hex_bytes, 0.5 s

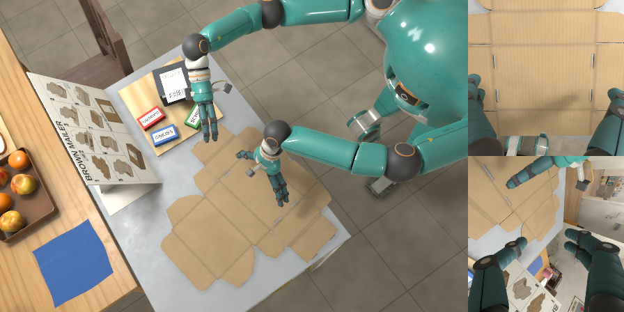R -158 1029 467, 7 62 -78, 29 -76 -57, 59, tips 0 -39 146, 12 37 146, -12 37 146. L -19 1176 374, -22 95 -22, -66 2 75, 126, tips 0 99 128, 12 -98 131, -12 -98 131. Base. Camera 2018, -8 93 36, 100 8 0

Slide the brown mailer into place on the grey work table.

80080080080080080086C8008008008008008008008008007757CA9F6800800800000800800800800800800800800800800800800
